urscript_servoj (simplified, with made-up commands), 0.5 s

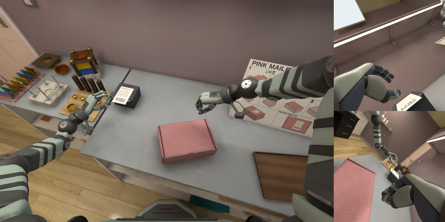R joints 124 18 -3 95 -46 -24 -67, 501 -139 182, -3 22 -97, 30 93 20, 0, tips 11 34 104, 18 40 105, 3 41 104, -11 42 102. L joints 52 50 76 56 -61 -30 -70, 597 275 140, 59 -67 -45, -47 17 -87, 27, tips 13 -20 105, 20 -60 105, 5 -59 106, -8 -34 55. Torso joints 767. Base. Head 0 54. Camera 129 1 709, 58 0 -82, 0 -100 0
right: servoj([2.1718, 0.3216, -0.0533, 1.6647, -0.8043, -0.4158, -1.1714])
right: rq_move(255)
right: set_thumb([0.011, 0.034, 0.104])
right: set_index([0.018, 0.040, 0.105])
right: set_middle([0.003, 0.041, 0.104])
right: set_ring([-0.011, 0.042, 0.102])
left: servoj([0.9126, 0.8726, 1.3345, 0.9721, -1.0663, -0.5189, -1.2155])
left: rq_move(169)
left: set_thumb([0.013, -0.020, 0.105])
left: set_index([0.020, -0.060, 0.105])
left: set_middle([0.005, -0.059, 0.106])
left: set_ring([-0.008, -0.034, 0.055])
set_torso([0.767])
set_base([0.000, 0.000, 0.0000])
set_head([-0.0001, 0.9491])

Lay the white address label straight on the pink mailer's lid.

right: set_thumb([0.012, 0.037, 0.103])
right: set_index([0.018, 0.040, 0.104])
right: set_middle([0.003, 0.040, 0.105])
left: servoj([0.9066, 0.8546, 1.3497, 0.9284, -1.0656, -0.5357, -1.1980])
left: rq_move(176)
left: set_thumb([0.013, -0.021, 0.105])
left: set_index([0.020, -0.058, 0.106])
left: set_middle([0.005, -0.058, 0.106])
left: set_ring([-0.008, -0.034, 0.056])
